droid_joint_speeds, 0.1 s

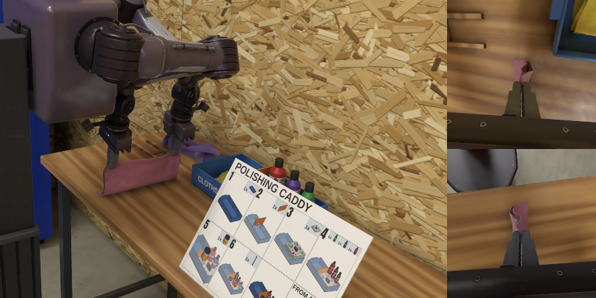R joints 83 -5 -115 110 -58 -20 20, 232 111 105, 0 21 -98, -1 98 21, 2. L joints 92 15 -120 91 -72 -2 -13, 446 111 105, 0 22 -98, 0 -98 -22, 2. Torso joints 876. Base. Camera -494 -1306 846, 58 72 -39, 80 -60 8

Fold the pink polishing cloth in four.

[-0.09, 0.33, -0.22, 0.18, 0.39, -0.25, -0.32, 0.99, -0.15, -0.39, -0.04, -0.36, -0.12, 0.05, 0.06, 0.99, 0.000, 0.000, 0.000, 0.00]
